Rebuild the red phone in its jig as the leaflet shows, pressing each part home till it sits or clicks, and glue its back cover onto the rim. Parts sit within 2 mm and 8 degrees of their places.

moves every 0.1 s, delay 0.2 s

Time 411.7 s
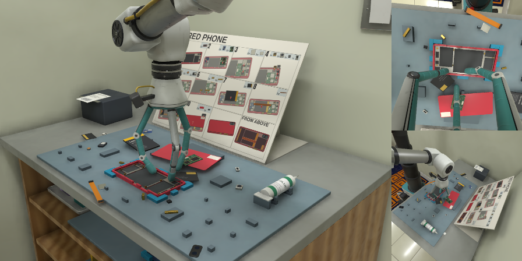C520 R487597445498600496467503594048t500470700i526515699m473515700e513488366

hold
hold
hold
hold
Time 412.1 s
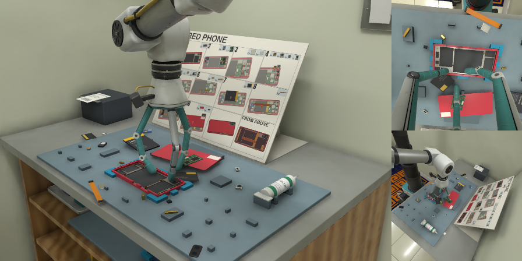C520 R487597445498600496467503594048t500470700i526515699m473515700e513488366

Rt500492501
hold
hold
hold
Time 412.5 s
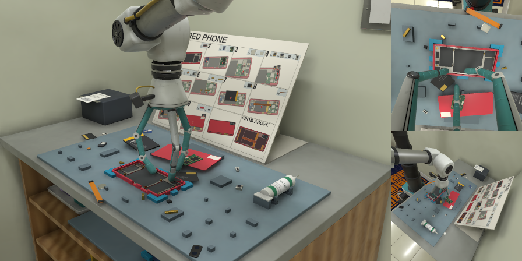C520 R487597445498600496467503594048t500470699i526515699m473515700e513488366

Rt500492503
hold
hold
hold
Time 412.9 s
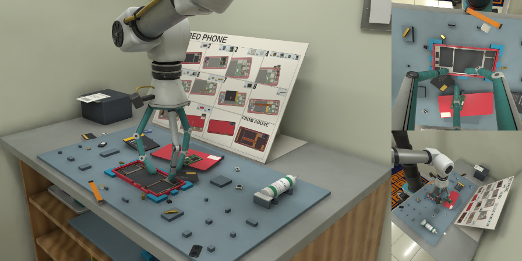C520 R487597445498600496467502594048t500470699i526515699m473515700e513488366

hold
hold
Rt500492503
hold
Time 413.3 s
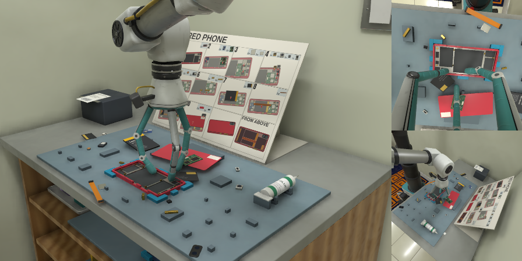C520 R487597445498600496467503594048t500470699i526515699m473515700e513488366

hold
hold
hold
hold
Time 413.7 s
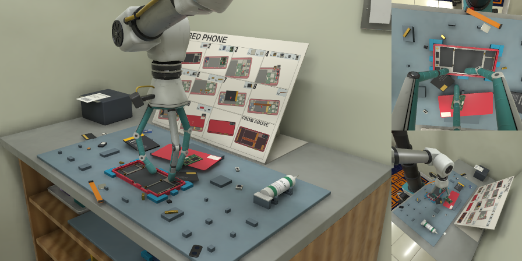C520 R487597445498600496467503594048t500470700i526515699m473515700e513488366

hold
hold
Rt500491502
hold
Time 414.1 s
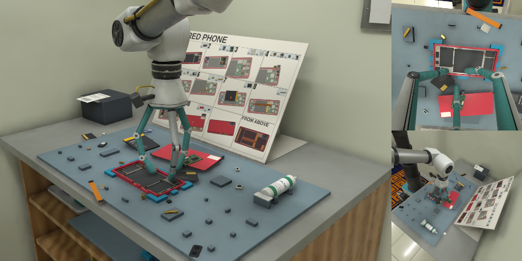C520 R487597445498600496467503594048t500470700i526515699m473515700e513488366

hold
hold
hold
hold
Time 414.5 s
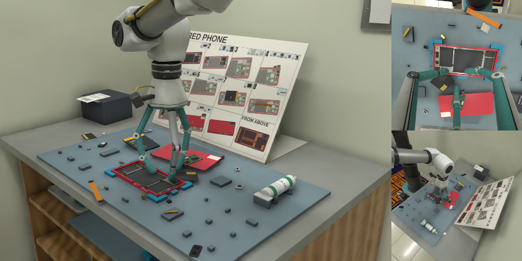C520 R487597445498600496467503594048t500470700i526515699m473515700e513488366

hold
hold
hold
hold
